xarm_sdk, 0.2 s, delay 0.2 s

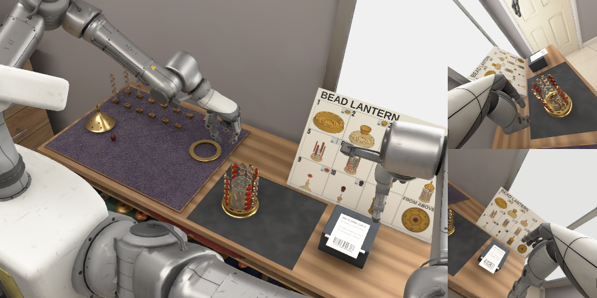R 474 -499 322, -1 0 -100, 100 0 -1, 104, tips 9 -10 133, 25 112 135, 6 113 135, -11 113 131. L 613 -70 169, 3 -7 -100, -29 95 -7, 9, tips 16 -32 134, 17 -69 135, 6 -47 79, -11 -43 71. Base. Camera -176 -510 939, 65 37 -67, 50 -86 2
right.set_servo_cartesian([474.2, -499.4, 321.7, -179.7, 0.0, 89.9])
right.set_gripper_position(850)
right.move_thumb(8.8, -10.0, 133.1)
right.move_index(24.8, 112.3, 134.9)
right.move_middle(6.5, 112.7, 135.3)
right.move_ring(-11.4, 113.1, 131.3)
left.set_servo_cartesian([613.3, -69.6, 169.0, -175.8, 0.4, -162.8])
left.set_gripper_position(77)
left.move_thumb(15.6, -32.2, 133.7)
left.move_index(16.7, -68.7, 135.2)
left.move_middle(6.4, -46.7, 79.5)
left.move_ring(-10.7, -43.5, 71.4)
base.move(0.0, 0.0, 0.0)

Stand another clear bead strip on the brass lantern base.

right.set_servo_cartesian([474.2, -499.3, 321.8, -179.7, 0.0, 89.9])
right.move_thumb(8.8, -9.9, 133.1)
right.move_index(24.9, 112.2, 134.9)
right.move_middle(6.5, 112.7, 135.4)
right.move_ring(-11.4, 113.0, 131.4)
left.set_servo_cartesian([662.0, 44.6, 169.1, -177.1, 0.3, -146.0])
left.set_gripper_position(75)
left.move_thumb(15.2, -32.3, 133.7)
left.move_index(16.6, -68.7, 134.5)
left.move_middle(6.4, -46.7, 80.4)
left.move_ring(-10.7, -43.5, 71.5)
